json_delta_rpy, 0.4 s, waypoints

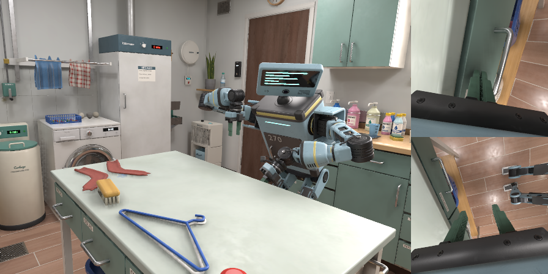R 403 -116 1003, 0 -1 -100, -100 0 0, 50. L 546 184 801, 65 -25 -72, -74 1 -67, 2. Base. Camera 1576 1003 1300, -64 -74 -20, -76 65 3

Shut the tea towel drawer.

{"right": {"position": {"x": 1.4, "y": -0.1, "z": -0.6}, "rotation": {"roll": 0.0, "pitch": 0.1, "yaw": 0.0}}, "left": {"position": {"x": 17.1, "y": -0.2, "z": -1.0}, "rotation": {"roll": 0.0, "pitch": -0.4, "yaw": 0.0}, "grip": 0.06}}
